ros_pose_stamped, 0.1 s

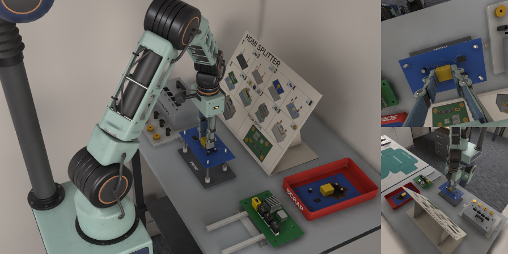R 422 239 961, 0 1 -100, 0 100 1, 31. Base. Camera -137 -770 1970, 34 69 -64, 89 -45 0
pose: {position: {x: 0.4218, y: 0.2386, z: 0.9611}, orientation: {x: -0.001, y: 1.000, z: 0.005, w: 0.002}}
gripper: {position: 0.0311}
base: {forward: 0.0000, left: 0.0000, turn_left: 0.000}

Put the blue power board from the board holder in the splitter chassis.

pose: {position: {x: 0.4218, y: 0.2386, z: 0.9281}, orientation: {x: 0.000, y: 1.000, z: 0.005, w: 0.002}}
gripper: {position: 0.0235}
base: {forward: -0.0001, left: -0.0001, turn_left: 0.000}
